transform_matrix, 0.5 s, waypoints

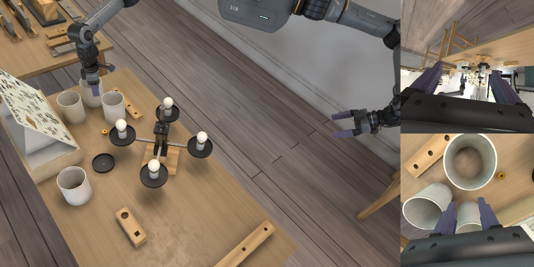R 471 -565 181, 1 1 -100, 81 59 2, 43. L 312 499 310, 7 -78 -62, 100 9 0, 94. Base. Camera 1275 128 1145, -62 -13 -77, -34 93 12
right matrix: -0.589 0.808 0.014 0.471 0.808 0.589 0.008 -0.565 -0.001 0.016 -1.000 0.181; gripper: 0.043
left matrix: -0.054 0.996 0.070 0.312 0.618 0.088 -0.781 0.499 -0.784 0.001 -0.621 0.310; gripper: 0.094
base: 0.000 0.000 0.000

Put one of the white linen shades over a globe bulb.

right matrix: -0.702 0.713 -0.002 0.424 0.713 0.702 0.000 -0.621 0.002 -0.001 -1.000 0.164; gripper: 0.038
left matrix: -0.054 0.996 0.069 0.312 0.618 0.088 -0.781 0.499 -0.784 0.001 -0.621 0.310
